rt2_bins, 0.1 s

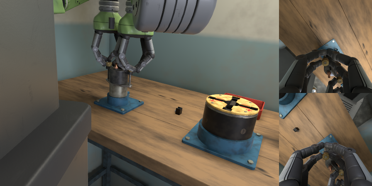R 420 -114 133, 0 0 -100, -41 91 0, 0, tips 18 -8 140, 18 4 139, -18 16 146, -18 -15 146. L 495 -23 133, 1 0 -100, 42 -91 0, 0, tips 18 8 140, 18 -4 139, -18 -16 146, -18 15 146. Camera -175 -173 274, 94 6 -34, 9 -99 7

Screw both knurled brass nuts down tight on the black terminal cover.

0 128 128 130 128 128 128 170 128 126 129 128 131 129 128 132 129 128 124 129 128 128 129 128 128 128 170 128 130 129 128 125 129 128 124 129 128 133 129
